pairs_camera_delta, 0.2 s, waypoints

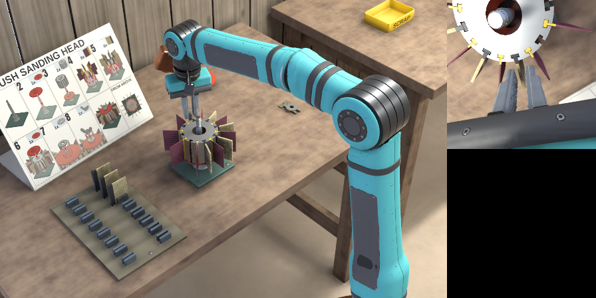R -88 -97 1789, 3 76 65, -95 23 -22, 13. Camera 2025, -3 -76 -65

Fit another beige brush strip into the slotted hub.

position x=-26 y=+6 z=-31 rotation rx=+0.2 ry=+6.1 rz=+5.2
